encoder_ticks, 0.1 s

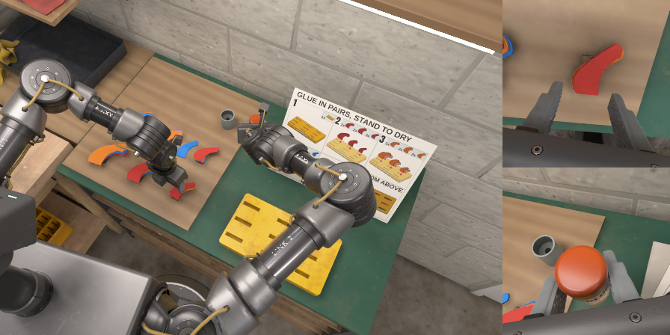R joints 101 37 -122 104 -25 -31 -54, 680 -198 159, 72 25 -64, 33 -94 0, 39. L joints 101 -4 -115 101 -63 6 -4, 442 -7 85, 0 0 -100, -31 -95 0, 52. Torso joints 775. Base. Camera 75 -356 1116, 43 12 -90, 29 -96 1
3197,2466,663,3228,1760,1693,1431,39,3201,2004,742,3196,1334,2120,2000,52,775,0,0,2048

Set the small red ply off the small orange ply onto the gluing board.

3197,2466,664,3228,1760,1694,1431,29,3190,2002,735,3188,1338,2113,1995,52,775,0,0,2048
